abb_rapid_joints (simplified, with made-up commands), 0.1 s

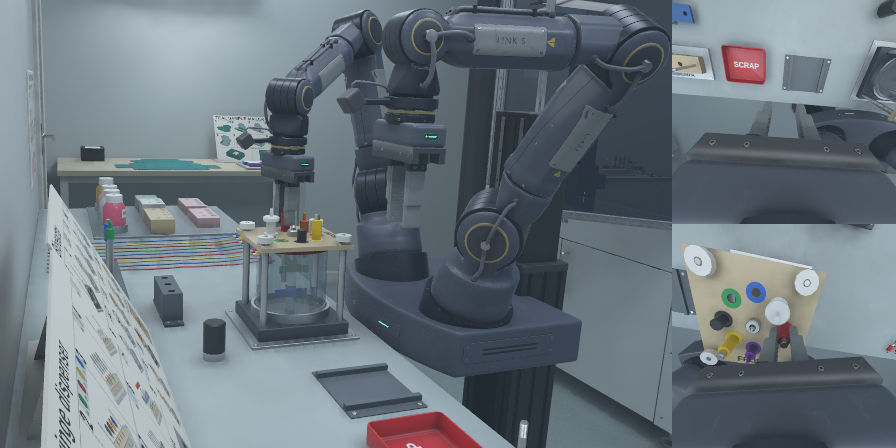R joints -45 14 -11 114 -15 65 26, 331 -72 197, 0 0 -100, 26 -97 0, 15. L joints -43 -15 -40 105 -29 88 5, 309 340 280, 0 0 -100, 0 -100 0, 34. Torso joints 526. Base. Camera 722 1091 432, -38 -90 -19, -92 38 5
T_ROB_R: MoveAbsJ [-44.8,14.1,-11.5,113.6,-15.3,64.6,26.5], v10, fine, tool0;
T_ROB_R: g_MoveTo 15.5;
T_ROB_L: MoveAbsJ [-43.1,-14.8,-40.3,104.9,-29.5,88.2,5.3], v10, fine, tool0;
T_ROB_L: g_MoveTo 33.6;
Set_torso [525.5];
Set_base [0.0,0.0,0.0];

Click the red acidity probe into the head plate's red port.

T_ROB_R: MoveAbsJ [-44.9,14.1,-11.4,113.5,-15.2,64.7,26.6], v10, fine, tool0;
T_ROB_R: g_MoveTo 30.5;
Set_base [-0.1,0.0,0.0];
